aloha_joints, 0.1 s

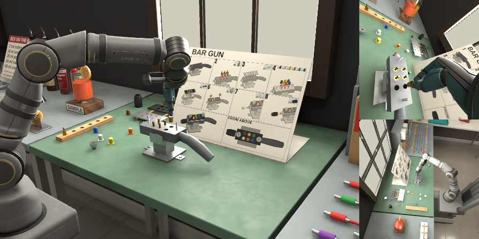R joints 31 22 -7 77 40 80 -90, 478 -177 916, -1 0 -100, 70 72 0, 0, tips 13 32 105, 13 47 106, 5 37 59. Torso joints 366. Base. Camera -268 -822 1284, 72 59 -37, 62 -78 -5
[0.545, 0.381, -0.123, 1.341, 0.697, 1.394, -1.571, 0.00, 0.013, 0.032, 0.105, 0.013, 0.047, 0.106, 0.005, 0.037, 0.059, 0.366, 0.000, 0.000, 0.000]

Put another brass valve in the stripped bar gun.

[0.545, 0.380, -0.122, 1.364, 0.699, 1.374, -1.587, 0.00, 0.013, 0.035, 0.104, 0.013, 0.043, 0.104, 0.005, 0.037, 0.060, 0.366, 0.000, 0.000, 0.000]
